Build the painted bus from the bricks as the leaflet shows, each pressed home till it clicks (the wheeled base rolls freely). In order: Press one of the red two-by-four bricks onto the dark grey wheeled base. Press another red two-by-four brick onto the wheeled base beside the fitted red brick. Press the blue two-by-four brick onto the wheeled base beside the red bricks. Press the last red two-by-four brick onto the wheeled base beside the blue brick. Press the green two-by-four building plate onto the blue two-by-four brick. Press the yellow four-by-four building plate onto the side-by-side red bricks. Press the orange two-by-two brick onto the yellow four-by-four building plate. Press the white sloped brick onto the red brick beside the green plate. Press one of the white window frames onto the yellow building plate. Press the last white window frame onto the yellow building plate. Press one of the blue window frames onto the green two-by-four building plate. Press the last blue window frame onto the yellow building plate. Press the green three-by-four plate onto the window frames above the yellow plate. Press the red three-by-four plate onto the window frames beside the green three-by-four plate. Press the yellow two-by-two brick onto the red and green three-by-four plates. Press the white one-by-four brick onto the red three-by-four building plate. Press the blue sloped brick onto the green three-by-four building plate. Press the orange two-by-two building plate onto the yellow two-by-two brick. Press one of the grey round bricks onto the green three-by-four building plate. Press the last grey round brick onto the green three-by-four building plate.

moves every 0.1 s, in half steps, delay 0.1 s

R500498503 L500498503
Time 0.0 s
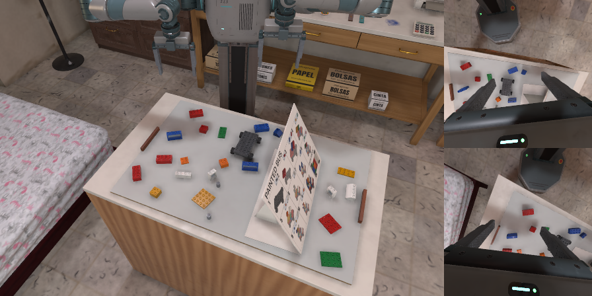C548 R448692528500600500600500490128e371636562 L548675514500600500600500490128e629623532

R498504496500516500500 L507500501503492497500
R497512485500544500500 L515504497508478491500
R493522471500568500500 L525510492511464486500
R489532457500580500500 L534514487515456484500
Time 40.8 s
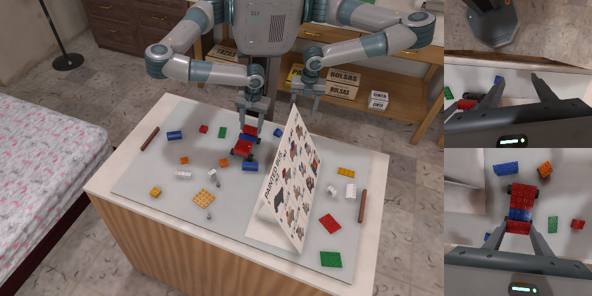C548 R522736487499600500408500540063e439657498 L576726499500600500598500482073e657635504

R498522499
R498516499
R497512500
R496508502
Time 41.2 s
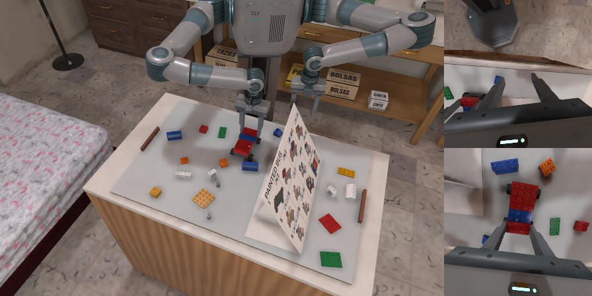C548 R522739487499600500408499539063e440659498 L576726499500600500598500482073e657635504

R495506503
R496508505
R497512503
R497524503
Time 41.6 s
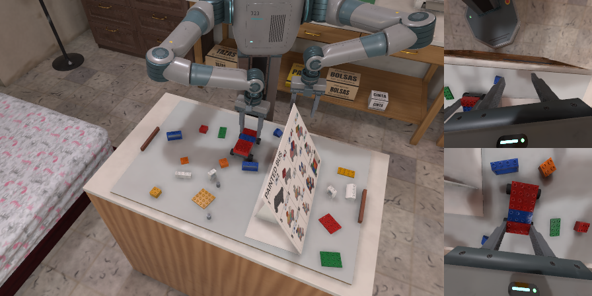C548 R522740487499600499408499539063e440659498 L576726500500600500598500482073e657635504

R497536503
R500536503
hold
hold
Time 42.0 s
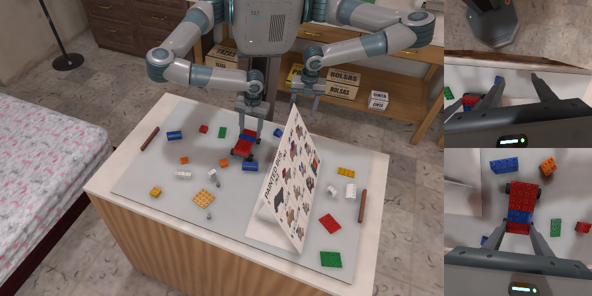C548 R522741487500600499408500539063e439660498 L576726500500600500598500482073e657635504

R499530502
hold
hold
hold
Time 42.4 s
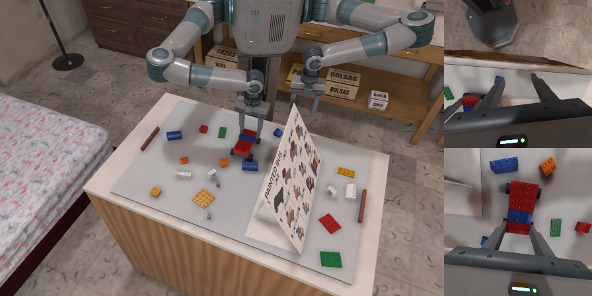C548 R522741487499600499408500539063e439660498 L576726500500600500598500482073e657635504

hold
R499516504
R500502503
R500500503
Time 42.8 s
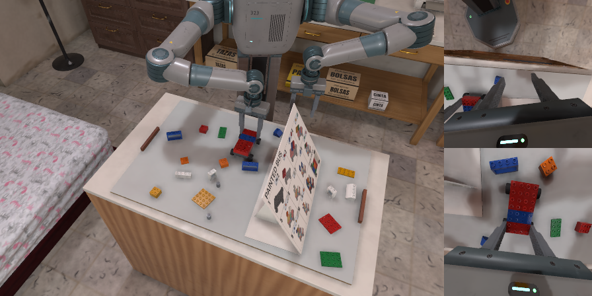C548 R522741487500600499408500539063e439660498 L576726500500600500598500482073e657635504

R500500503500500500511
hold
hold
hold
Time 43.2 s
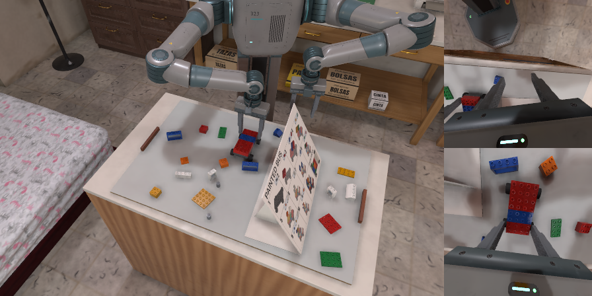C548 R522741487500600500408500539074e439660498 L576726499500600500598500482073e657635504

R499496502
L499500502
R499494502
R498472499
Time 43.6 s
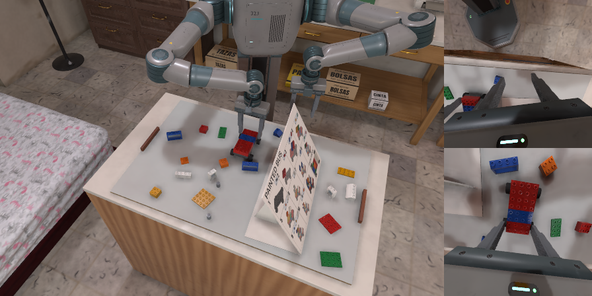C548 R522741487500600500408500539074e439660498 L576726499500600500598500482073e657635504

R492448491e493464502
R473442460500502500500
R450450425500506500513 L495500503500498500513
R433472399501508498500 L475502503500488500500
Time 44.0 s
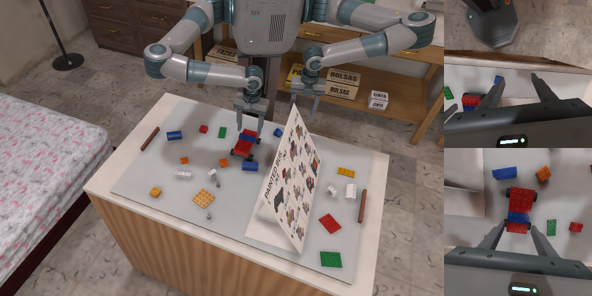C548 R519733481499600500408500540082e437655499 L576726500500600500598500483081e657635504

R423490385500510500500 L446502500500474500500
R420502380500514500500 L412504500500462500500
R418510379498516499500 L388506501500452500500e387500449
R418512379497518500500 L373508504500444500500e370500448
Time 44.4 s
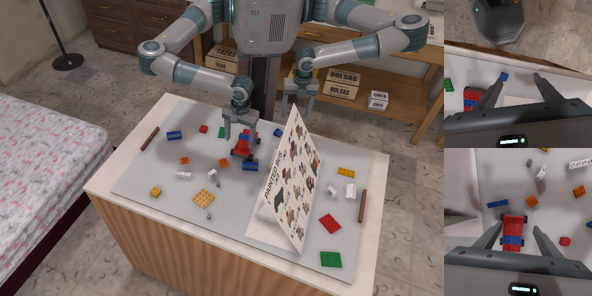C548 R506732462500600501411500547087e432655502 L564727499500600500600500500086e645635498

R418512379497518500500 L367508505499436502500
R421512378497518500500 L365508503499430502500
R421514378497518500500 L364508502499426502500
R423514380497518500500 L364508502499424502500e363512475
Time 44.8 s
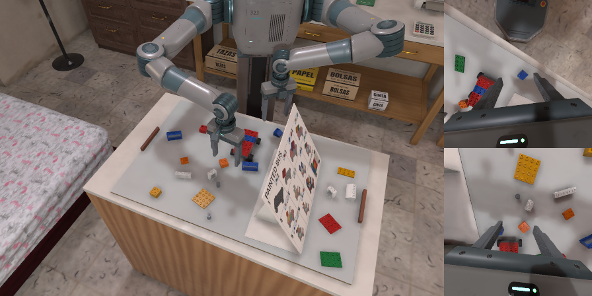C548 R493735442500600501417500555087e432657501 L543729499501600500593499537086e623636491

R423514380497518500500 L364508502499422502500e366510483
R425512384499516502500 L365508503500420503500e368514490
R431512392497514503500 L365510503500422503500e370514497
R443508409497510503500 L367512502499424502500e371518503
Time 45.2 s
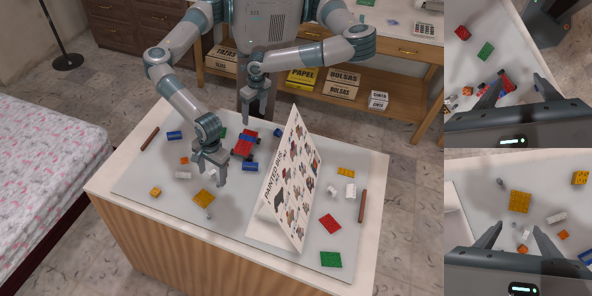C548 R481737423501600501422500563087e440659497 L520730499501600500568499573086e600637489

R457506429 L368514503499428502500e370520510
R474502456496504502500 L375520504499434502500
L388528504499440502500
L415536503499448502500
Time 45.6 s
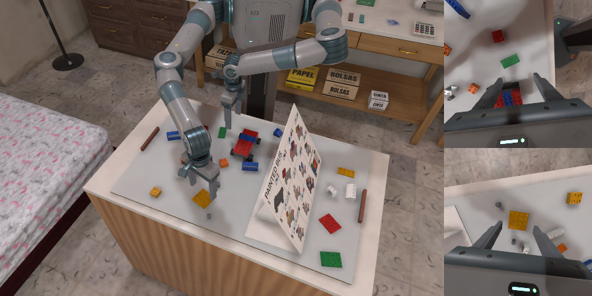C548 R474738414500600500424500565087e448661495 L500734499501600501536499593086e580640491

L443538503497456503500
L472528500497470503500
hold
hold
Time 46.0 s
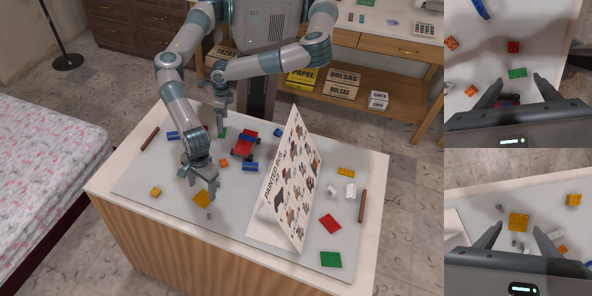C548 R475738413500600500424500565087e448661495 L493739499500600500517500599086e573644492

L500500503
hold
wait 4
R505496504 L504498501
hold
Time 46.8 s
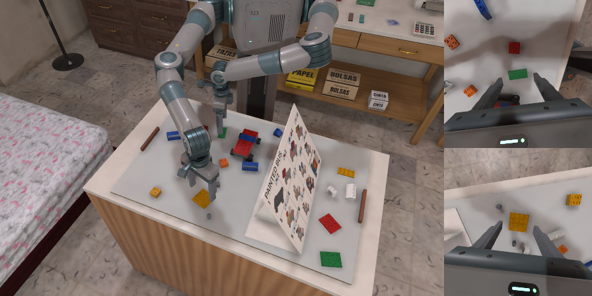C548 R475738413500600500424500565087e448661495 L492739499500600500517500599086e573644492

hold
hold
R503498505
hold
R502498504
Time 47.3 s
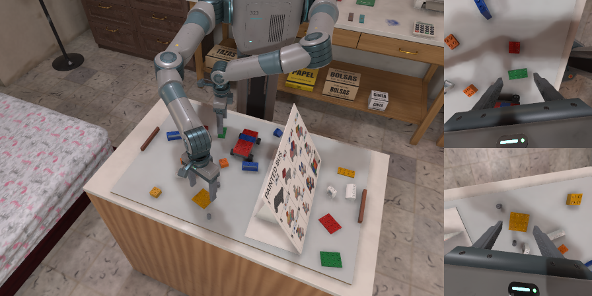C548 R475738414500600500424500565087e448661495 L493739499500600500517500599086e573644492

L502510504
L500534503
L500554503
L502562501
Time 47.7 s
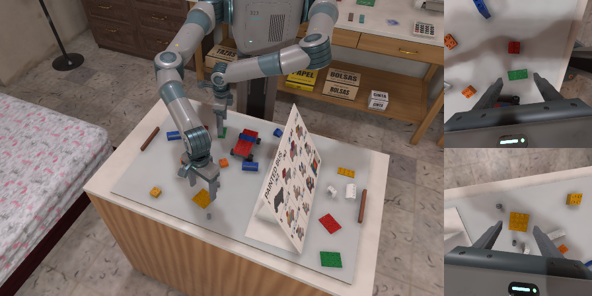C548 R475738414500600500424500565087e448661495 L492743499500600500517500599086e572647492

L502552501
L502534501
L503518503
hold
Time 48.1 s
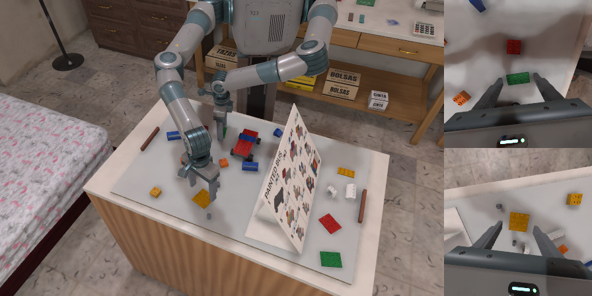C548 R475738414500600500424500565087e448661495 L492750499500600500517500599086e572652492

L502502504500500500460
L500498503500500500460
L502498501500500500460
L502498501500500500490
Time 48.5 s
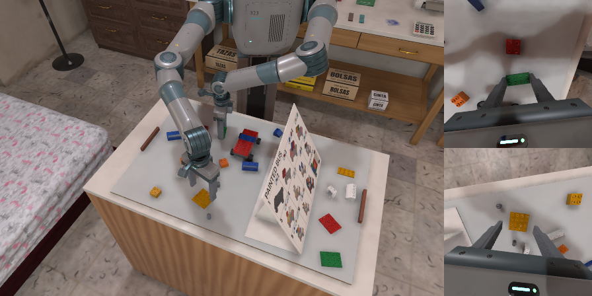C548 R475738414500600500424500565087e448661495 L492751499500600500517500599063e571652492

L502498501500500500490
L503498503500500500490
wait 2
L502486501500494500500
L502464501500484500500
L507438498500466500500
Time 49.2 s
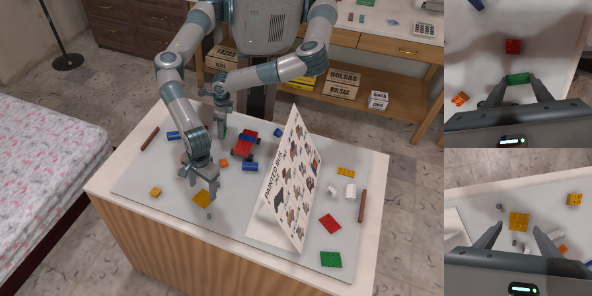C548 R475738414500600500424500565087e448661495 L492750499500600500515500599063e572651492

L515420494500446500500
L530414483500432500500
L544418471500422500500
R502510504 L560432459500418500500
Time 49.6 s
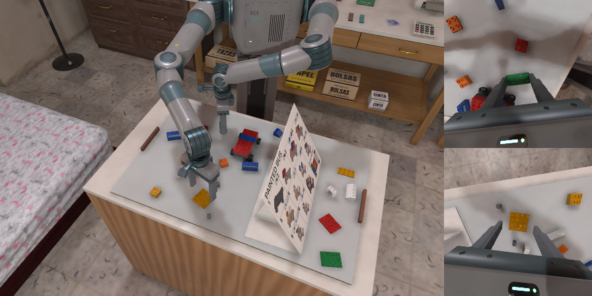C548 R475738414500600500424500565087e448661495 L495738497500600500486500599063e577642491

R501534506 L570448449500418500500e569458492
R498554506 L577464444500418500500e573464493
R498562506 L582476441500418500500
R499554504500498500500 L580488444500416500500
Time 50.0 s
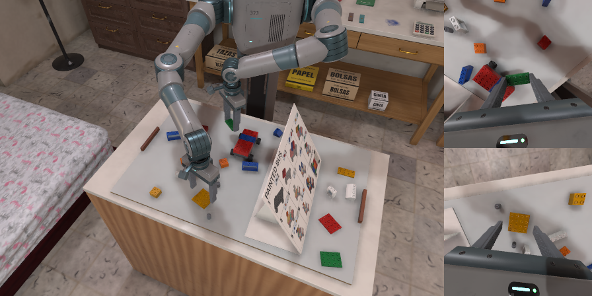C548 R475744414500600500424500565087e448665495 L506730489500600500443500582063e588635490

R500536503 L574498447500416500500
R502518504 L561512460501426498500
R502506504500500500500 L540528473500444500500
R502500504500500500460 L521532487498466499500
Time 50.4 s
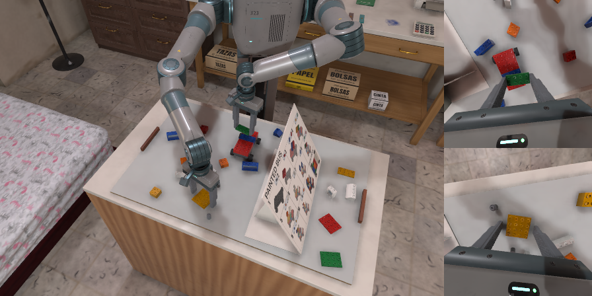C548 R475750414500600500424500564087e449667495 L517730481500600500413500550063e597634489

R500498503500500500460 L509522495498482499500
R500496503500500500460
R500496503500500500460 L503502503
R502496504500500500490
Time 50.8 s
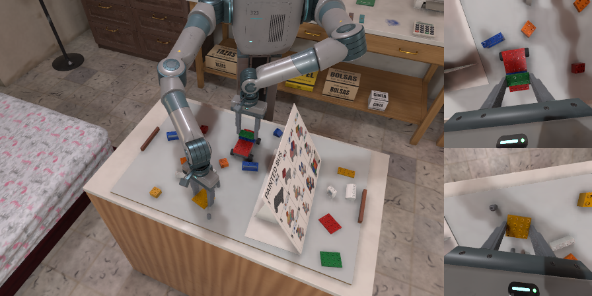C548 R474751414500600500424500564063e449667495 L518734479500600500408500540063e597636489

R503496503500500500490
R503498503500500500490
hold
R502498504
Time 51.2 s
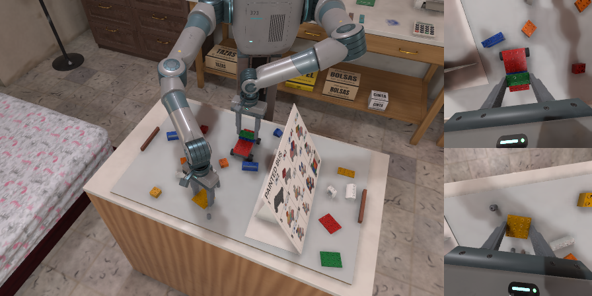C548 R475751414500600500424500564063e450667495 L518734480500600500408500540063e597636489

hold
R502488504
R502474504
R502444504
R502410504
R502406504
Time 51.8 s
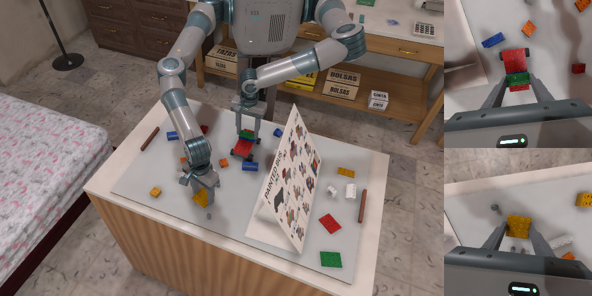C548 R475746414500600500424500564063e448664495 L518734479500600500408500540063e597636489

R502432504
hold
R503486503
hold
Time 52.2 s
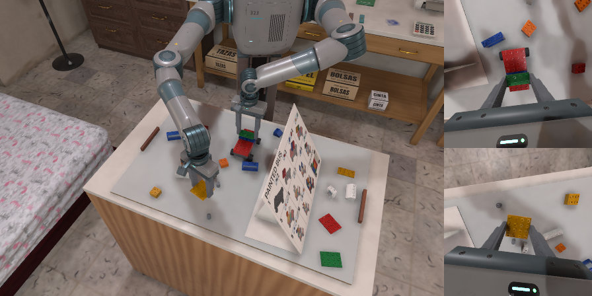C548 R475736414500600500424500564063e447659495 L518734480500600500408500540063e597636489

hold
R502496504
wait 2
L502504501
L503512503
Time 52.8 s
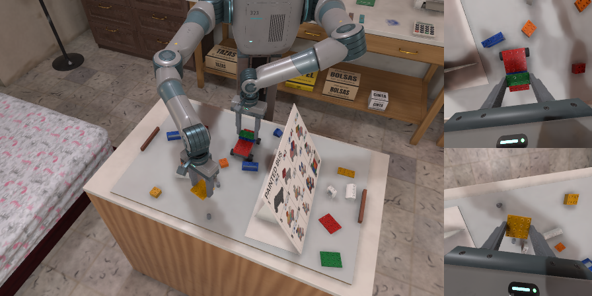C548 R475735414500600500424500564063e447659495 L518734480500600500408500540063e597636489

L503516503
L504516501
L504510501
L506506499
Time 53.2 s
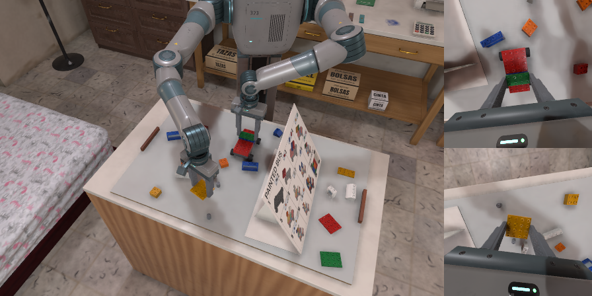C548 R475735414500600500424500564063e447659495 L519737479500600500408501540063e597638489

L504504501
L503506503
L503520503
L503532503
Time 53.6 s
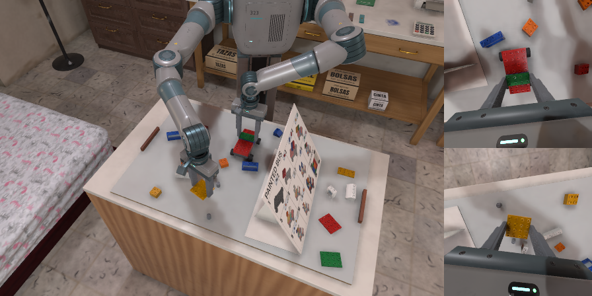C548 R474735414500600500424500564063e447659495 L519737479500600500408500540063e597638489

L502534504
hold
hold
hold
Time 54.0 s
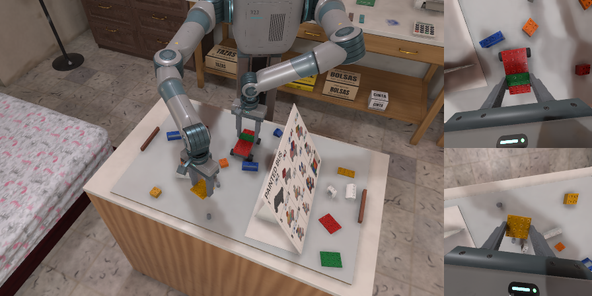C548 R475735414500600500424500564063e447659495 L519738479500600499408500540063e597639489

hold
hold
hold
hold
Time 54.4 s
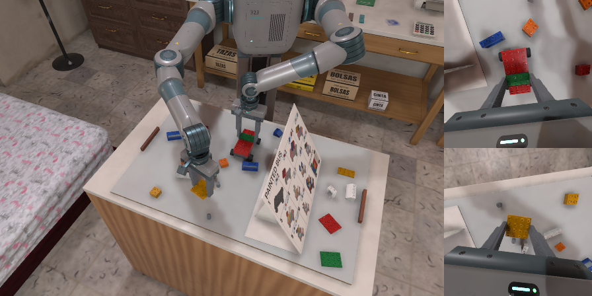C548 R475735414500600500424500564063e447660495 L519738479500600499408500540063e597639489

L503514505
L503500505
L502498504502500501500
L502498504502500501510
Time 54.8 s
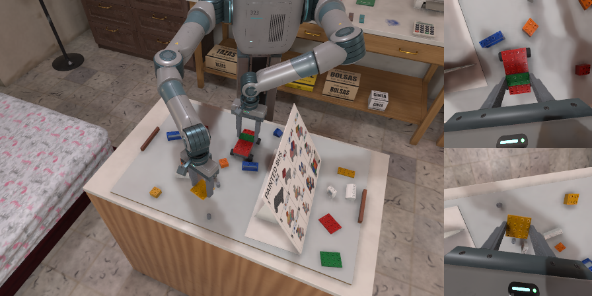C548 R475736414500600500424500564063e447660495 L519738479500600499408500540063e597639489

hold
hold
hold
hold
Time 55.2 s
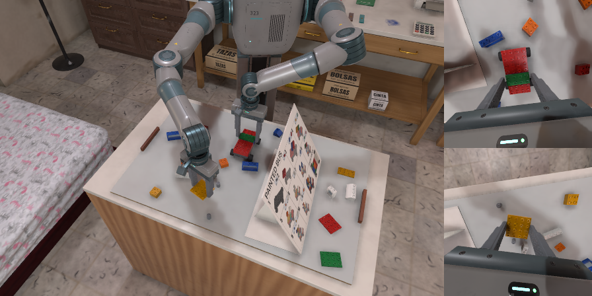C548 R475735414500600500424500564063e447659495 L519738480500600500408500540073e598639489

L502498501
R505498507 L502494501
R520494526499498502500 L506470502
R538490552499496502500 L516444506500498500500
R558484581500492500500 L547430518500494500500e546446510
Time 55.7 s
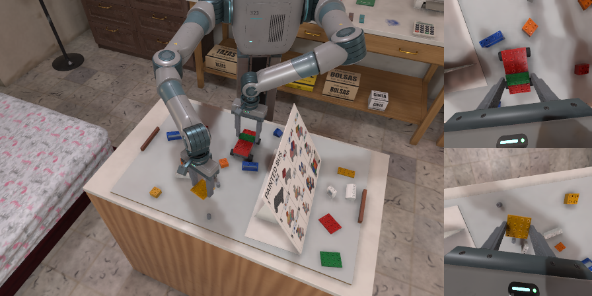C548 R476735416500600500423500564063e444658496 L519736479500600500408500540073e599636489

R573482604501486498500e452482520 L581432530500488500513e541462507
R581480616501482498500 L613446539500482500500e605448517
R587480621501478498500 L631466543500476500500e623458521
R590480623503478500500 L639482544502470501500e629468526
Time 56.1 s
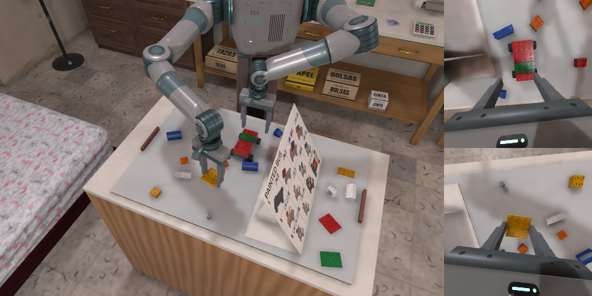C548 R487733431500600499419500558063e435655500 L531726484500600500406500533086e614627492

R590480623503476500500 L641492546500464500500
R588482624503476500500 L641496546500460500500
R586484622503478500500 L641498546501456498500
R584490618501482498500 L642500539501452498500
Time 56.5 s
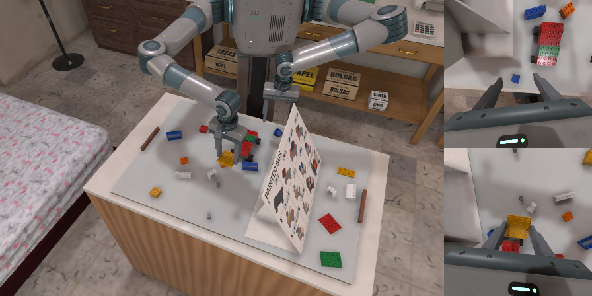C548 R501730450500600499412500547063e433653501 L554725490499600499401499514086e635623497

R579498609501486498500 L643500527503448500500e631496558
R559516582503490500500 L642500503503444500500
R538530555 L636498477501442498500
R518530528 L622500445501442498500
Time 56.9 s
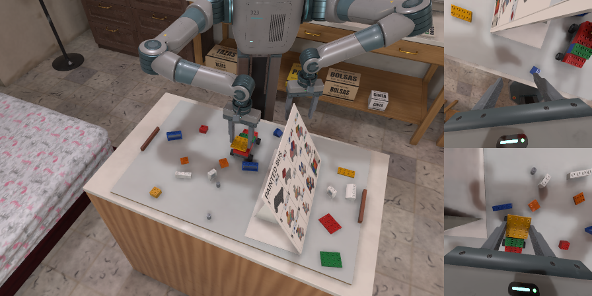C548 R513730466500600500408500540063e436654500 L577724493499600500401499485086e657623507

L605500416501440498500
L585500394501440498500e535512521
L568498380500440497500e510512503
L552498370498442499500e489512488
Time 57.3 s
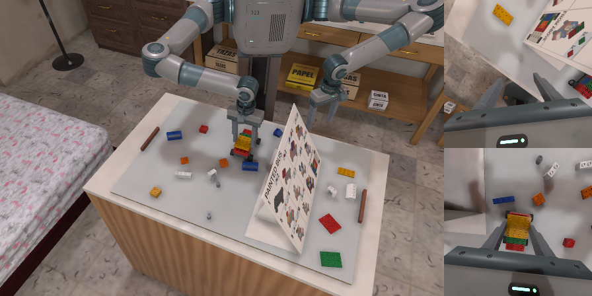C548 R514734468500600500408500540063e436655499 L593725479499600501412500453086e665625512

L545498363498444499500
L540498362498444499500
L539498361498446499500
L539498361498450499500
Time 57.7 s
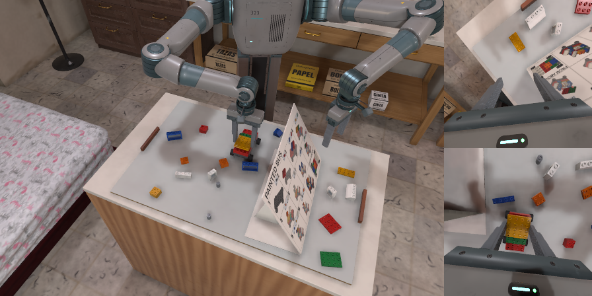C548 R514734468500600500408500539063e436655499 L601725457499600501431500428086e661628509

L536500361498454499500
L536508361498458499500
L535520366496462499500
L531540380496468499500
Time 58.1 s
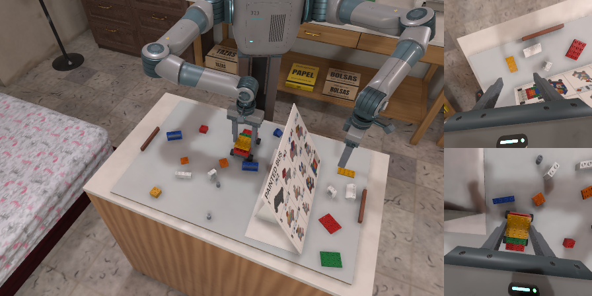C548 R514734468500600500408500539063e436655499 L607725435499600502452501412086e652635501

L526558399496474499500
L516566430498482499500
R500498503 L509564458498488499500
L502544481
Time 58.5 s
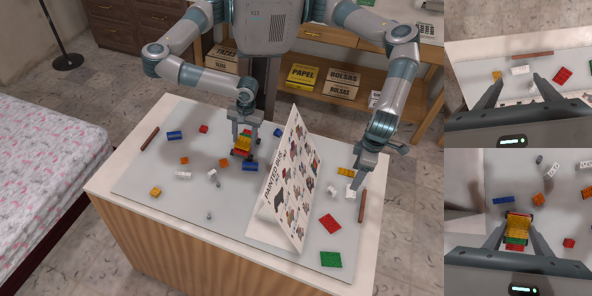C548 R514734468500600500408500539063e436655499 L612734419499600501465501406086e642645495

L499524494
L499508502497498500500
hold
hold
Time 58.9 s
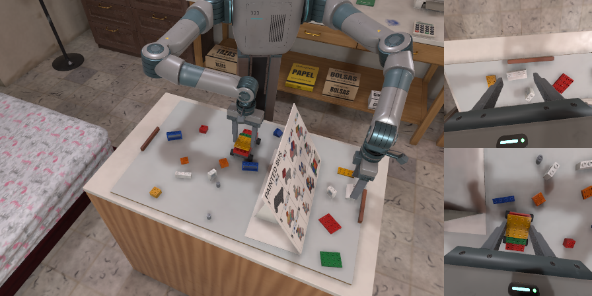C548 R514734468500600500408500539063e436655499 L612739417499600500467500406086e641647495

L499498502
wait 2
R499498502
R496500502
hold
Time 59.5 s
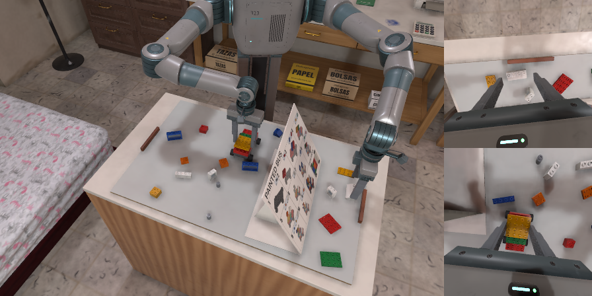C548 R514734468500600500408500539063e436655499 L612739417499600500468500405086e641647495

hold
R499498502
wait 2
R500506503 L499516507
R500516503 L500534510498498499500
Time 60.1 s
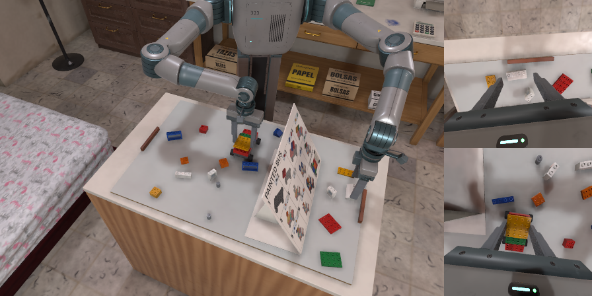C548 R514734468500600500408500540063e436656499 L612739417499600500468500405086e641648495

R500516503 L500548510
R500510503 L499552507
R500506503 L498540506e484528492
R500504503 L499526504e484520492
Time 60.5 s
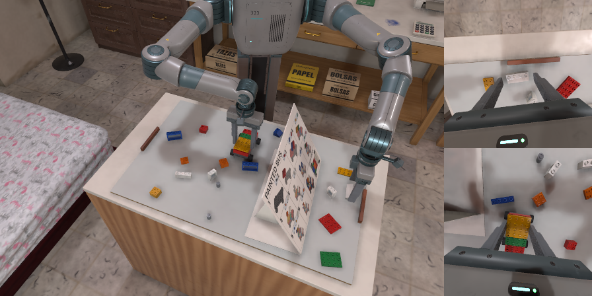C548 R514736468500600501408500540063e436657499 L612748418500600500468500405086e641652494

R496504505
R493504505 L500504503500500500460
R496504505498500499500 L500498503500500500460
R499508502 L500498503500500500460
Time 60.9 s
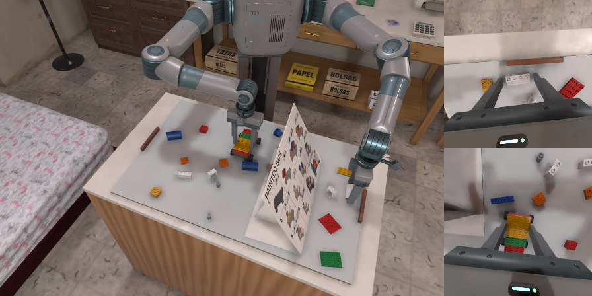C548 R514737468500600500408500539063e435657500 L612749418500600500468500405063e640652494

R499528502 L499498504500500500460
R499548502e511526496 L500498503500500500490
R500552503e511528496 L499498502500500500490
Re507526498 L498498499500500500490
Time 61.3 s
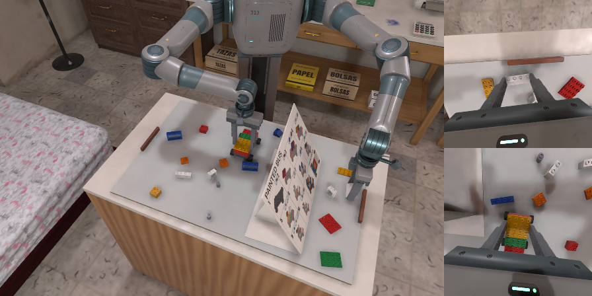C548 R514738468500600499408501540064e436658499 L612749419500600500468500405062e640652494

L500488497
L500466497
R499540504 L498430499
L500404500
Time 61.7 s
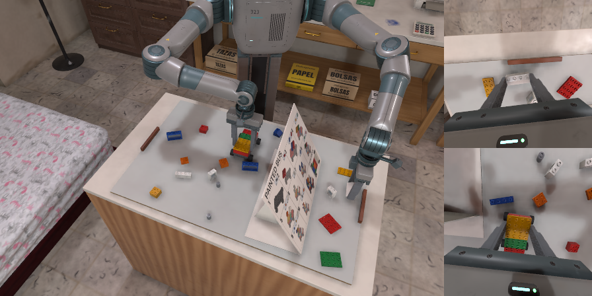C548 R514739468500600499408500540064e436658499 L612744419500600500468500405062e641650494

L500416500
hold
hold
L498494499
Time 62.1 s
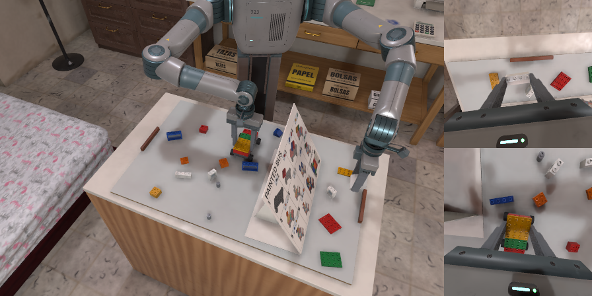C548 R514739468500600499408500540063e436658499 L612734419500600500468499405062e642644495

hold
hold
hold
hold
